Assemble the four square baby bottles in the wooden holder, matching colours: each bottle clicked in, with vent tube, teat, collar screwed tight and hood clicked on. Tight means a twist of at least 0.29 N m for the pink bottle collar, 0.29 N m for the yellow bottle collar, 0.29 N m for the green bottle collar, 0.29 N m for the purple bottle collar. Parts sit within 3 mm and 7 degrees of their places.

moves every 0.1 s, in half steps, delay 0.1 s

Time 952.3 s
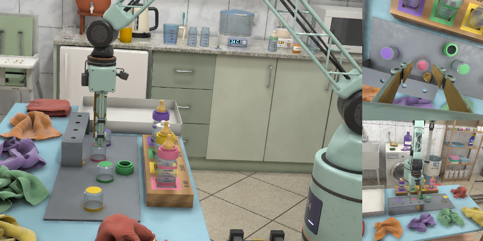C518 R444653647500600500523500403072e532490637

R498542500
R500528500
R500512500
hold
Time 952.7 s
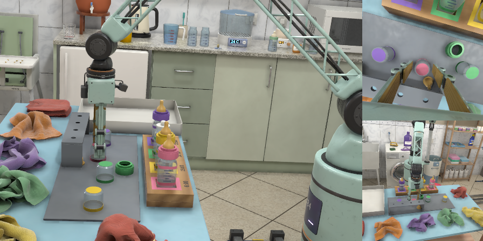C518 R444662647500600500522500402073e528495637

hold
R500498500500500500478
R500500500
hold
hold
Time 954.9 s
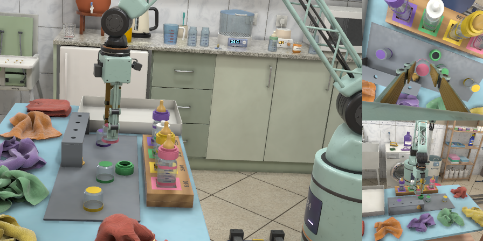C518 R457640634498600501531501405052e545479630

R560442440499486496500
R562444440499488496500
R563446438499488496500
R565448437497486497500
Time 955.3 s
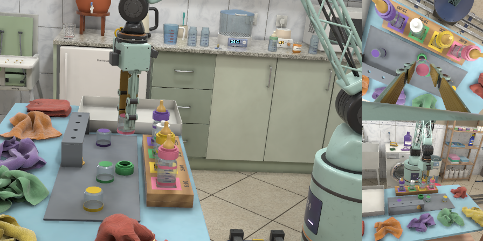C518 R470627621498600501540502409052e560468623

R565450437497486497500
R565452435499486496500
R566456433499486494500
R568462432497488495500
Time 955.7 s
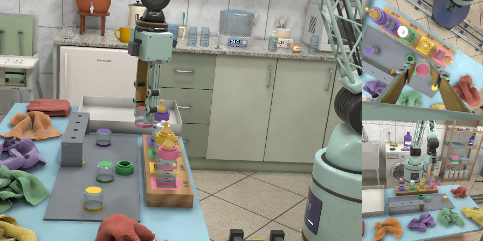C518 R484616607498600501550502413052e576459617

R568470432497488497500
R565484437497488497500
R553500446497492497500
R533514465497496495500
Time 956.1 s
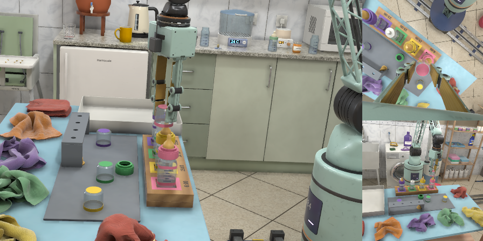C518 R499611593498600501557502418052e590453613

R517520484
R503516495
hold
hold
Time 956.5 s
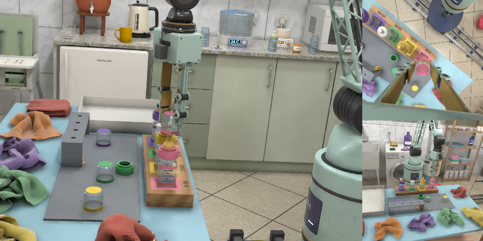C518 R502614590500600500558500419052e591453611

hold
R500510500
R499520502
R499536502
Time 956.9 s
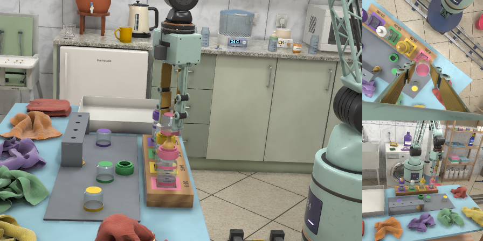C518 R502615590500600500558499419052e590454611

R500546500
R500544500
R500534500500500502500
R500522500
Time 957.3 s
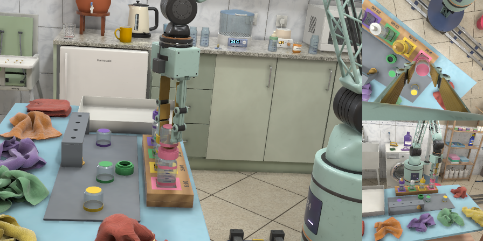C518 R502624590501600500558499419052e584456610

R500514500
R500508500
hold
hold
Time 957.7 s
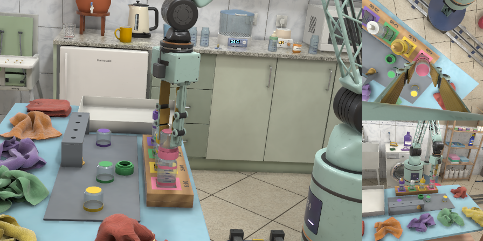C518 R502626590500600500558500419053e582457609

R500502500500500500514
hold
hold
hold
hold
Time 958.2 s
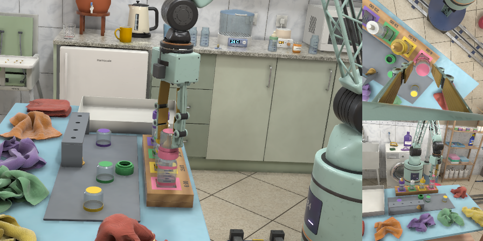C518 R502627590500600500558500419067e582457609

hold
R500492500
R500480500
R502464500
R502454500
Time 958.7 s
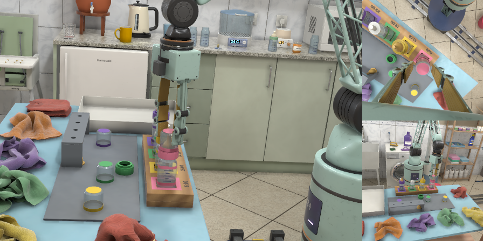C518 R502624590500600500558500419067e583457609

R502460500
R500476498
R498490499
R500496500
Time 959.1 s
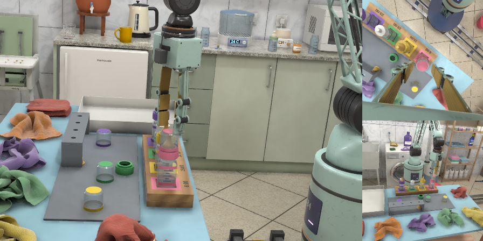C518 R502616590499600500558500419067e589454611

hold
R500500500500500500460
R500500500500500500460
R500500500500500500460
hold
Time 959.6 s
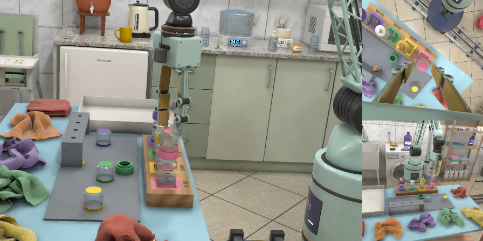C518 R502616590500600500558500419063e589454611

R500502500500500500463
hold
R500500500
hold
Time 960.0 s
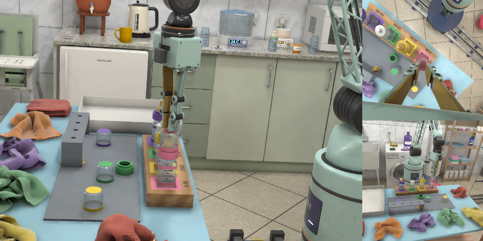C518 R502616590500600500558500419020e589454611

R500500500
R500510500
R500520500
R500526500
R500528500
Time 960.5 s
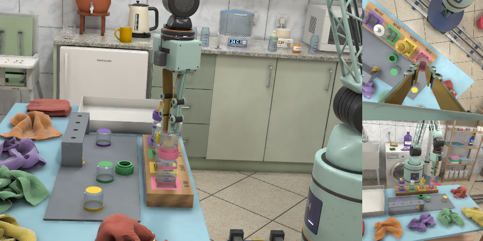C518 R502618590500600500558500419020e587455610

R500538500
R500546500
hold
R500546500
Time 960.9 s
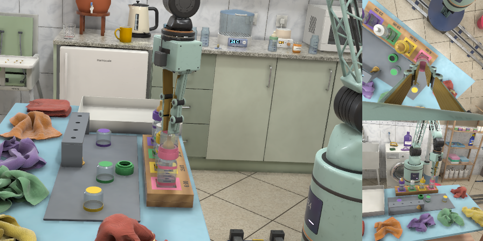C518 R502619590499600500558500419020e587455610

hold
hold
R500534500
R500518500
R498492499500498500500
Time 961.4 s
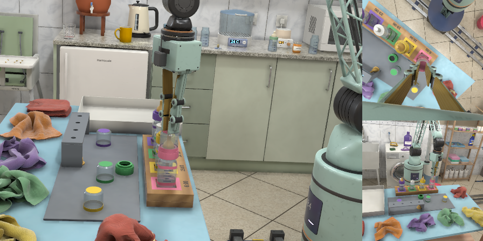C518 R502619590500600500558500419020e587455610

R490466494500496500540
R472464484500488500540
R450482473500480500540
R434514464500472500537
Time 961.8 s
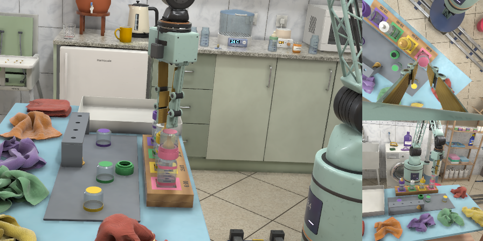C518 R498613587500600500563500422041e588455610

R431530461500464500500
R429542462500462500500
R431546461499462502500
R433548463499462504500
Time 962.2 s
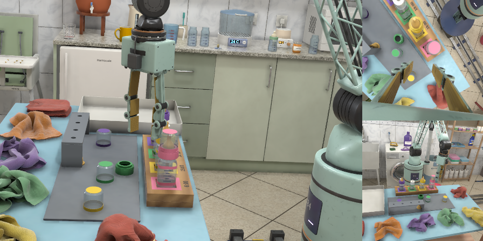C518 R483620579502600501581499442071e573462604

R436552464499462504500
R436556464499462502500
R439556467497462503500
R439558467497462505500
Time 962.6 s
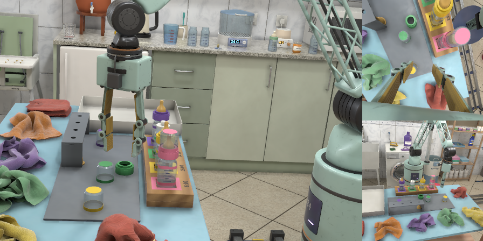C518 R469631571502600501595498467071e558472598

R443560468497464505500
R447562469499466504500
R455560476499470504500
R472548484499480504500
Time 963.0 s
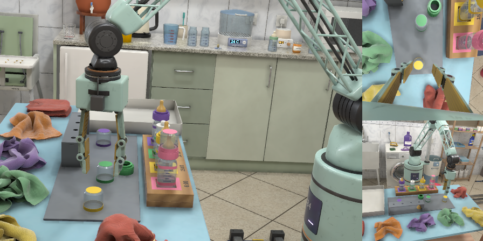C518 R457644565502600501600498494071e544483592

R484534494
R495516497497498505500
hold
hold
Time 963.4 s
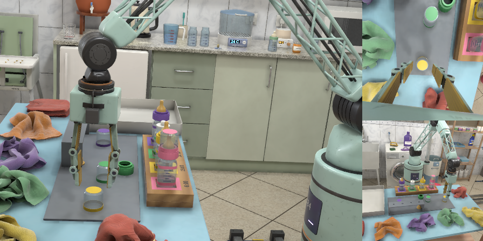C518 R454650563500600500600500500071e539489590

hold
R498512499500500500500
R498528499
R500546498
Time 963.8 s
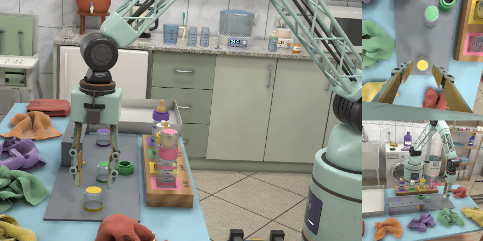C518 R454652563500600500600500500071e539489590

R500552500
R500544500
R500528502
R500512500
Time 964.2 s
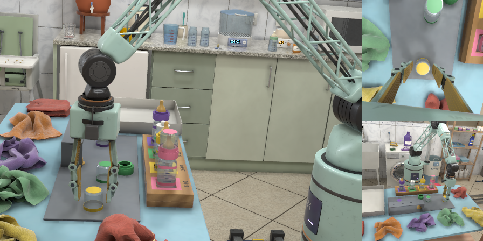C518 R454662563500600500600500500071e534494588

R500504500
hold
R500500500500500500480
hold
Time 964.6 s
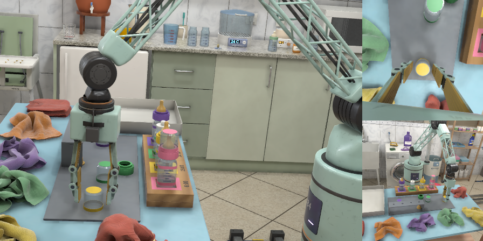C518 R454663563500600500600500500071e533494588

hold
hold
hold
hold
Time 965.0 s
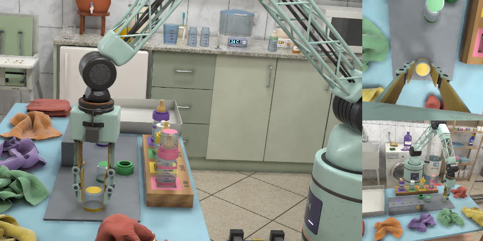C518 R454663563500600500600500500053e533495588

hold
R500500500500500500497
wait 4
R502488500
R503472503500498500500
R512448514500492500500
R521434526500484500500
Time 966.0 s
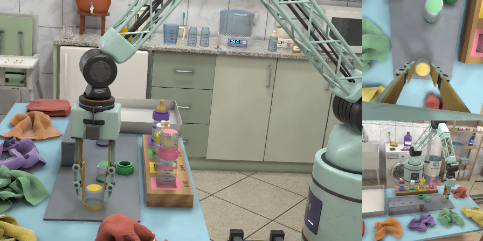C518 R454660563500600500600500501053e535493589

R529426536500474500500
R535430545500466498500
R541434550501464498500
R544436555501464498500
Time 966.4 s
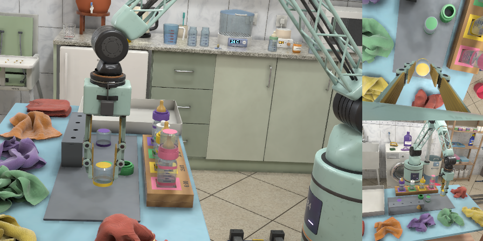C518 R460645570499600499598501519053e545482595

R546438555501464498500
R547442557501464498500
R549444558503462497500
R547446561503462497500
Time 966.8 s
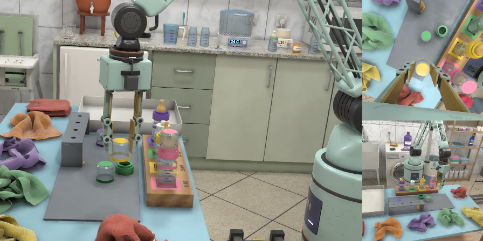C518 R470631582498600499589502545053e559470604

R548448563503464495500
R550450562503464495500
R550454562501464498500
R555456565501464498500
